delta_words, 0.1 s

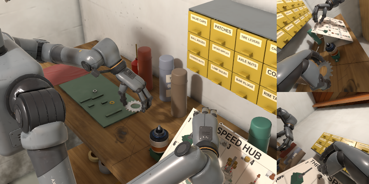R 150 649 815, 16 56 81, 8 -83 55, 12, tips 17 32 124, 25 61 124, 6 61 124, -14 61 121. L -52 735 1049, 0 100 0, -91 0 42, 61, tips 17 -11 124, 27 -89 125, 6 -90 125, -14 -43 56. Base. Camera 1780, -3 54 84, 100 5 0

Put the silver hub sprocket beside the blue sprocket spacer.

R right 0t500500500i500500500m500499500r500500500 L right 18 up 12 near 26 ccw 5 close 15t501491500i499507500m500502500r500500500 B500500500
